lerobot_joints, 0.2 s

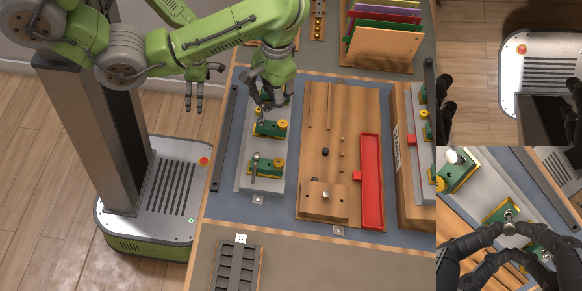R joints -16 -45 75 83 120 148 -4, 361 -114 951, 0 0 -100, -77 64 0, 11, tips 18 -13 146, 18 14 146, -18 7 146, -18 -3 146. L joints -22 -31 -10 93 164 61 -85, 126 179 603, 0 0 -100, 0 -100 0, 126, tips 18 74 147, 18 -74 147, -18 -74 147, -18 74 147. Torso joints 778. Base. Camera 357 -750 1692, -10 55 -83, 99 17 -1
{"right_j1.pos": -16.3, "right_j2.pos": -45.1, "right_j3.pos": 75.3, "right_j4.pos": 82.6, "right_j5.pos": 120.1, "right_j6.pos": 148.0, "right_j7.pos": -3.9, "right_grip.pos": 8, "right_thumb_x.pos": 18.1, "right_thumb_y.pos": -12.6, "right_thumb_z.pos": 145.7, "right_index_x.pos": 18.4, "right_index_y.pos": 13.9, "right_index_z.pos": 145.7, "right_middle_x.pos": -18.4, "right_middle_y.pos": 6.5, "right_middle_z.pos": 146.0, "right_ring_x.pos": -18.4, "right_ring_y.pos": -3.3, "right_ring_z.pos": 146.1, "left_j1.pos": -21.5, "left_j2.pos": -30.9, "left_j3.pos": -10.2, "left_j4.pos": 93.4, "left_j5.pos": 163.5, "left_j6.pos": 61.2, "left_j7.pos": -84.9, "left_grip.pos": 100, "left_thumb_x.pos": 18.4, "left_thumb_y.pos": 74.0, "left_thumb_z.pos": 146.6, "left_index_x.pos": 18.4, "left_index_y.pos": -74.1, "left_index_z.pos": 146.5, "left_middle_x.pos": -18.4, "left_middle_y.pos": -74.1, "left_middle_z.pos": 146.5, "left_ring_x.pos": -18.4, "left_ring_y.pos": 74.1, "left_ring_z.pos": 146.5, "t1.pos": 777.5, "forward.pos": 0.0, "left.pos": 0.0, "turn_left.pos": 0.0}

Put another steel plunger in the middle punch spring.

{"right_j1.pos": -16.3, "right_j2.pos": -44.7, "right_j3.pos": 75.1, "right_j4.pos": 82.4, "right_j5.pos": 120.1, "right_j6.pos": 147.9, "right_j7.pos": -3.9, "right_grip.pos": 0, "right_thumb_x.pos": 18.2, "right_thumb_y.pos": 6.1, "right_thumb_z.pos": 136.4, "right_index_x.pos": 18.4, "right_index_y.pos": -12.5, "right_index_z.pos": 131.9, "right_middle_x.pos": -18.4, "right_middle_y.pos": -21.8, "right_middle_z.pos": 128.7, "right_ring_x.pos": -18.4, "right_ring_y.pos": 24.9, "right_ring_z.pos": 128.0, "left_j1.pos": -21.5, "left_j2.pos": -30.9, "left_j3.pos": -10.2, "left_j4.pos": 93.4, "left_j5.pos": 163.5, "left_j6.pos": 61.2, "left_j7.pos": -85.0, "left_grip.pos": 100, "left_thumb_x.pos": 18.4, "left_thumb_y.pos": 74.0, "left_thumb_z.pos": 146.6, "left_index_x.pos": 18.4, "left_index_y.pos": -74.1, "left_index_z.pos": 146.5, "left_middle_x.pos": -18.4, "left_middle_y.pos": -74.1, "left_middle_z.pos": 146.5, "left_ring_x.pos": -18.4, "left_ring_y.pos": 74.1, "left_ring_z.pos": 146.5, "t1.pos": 777.5, "forward.pos": 0.0, "left.pos": 0.0, "turn_left.pos": 0.0}
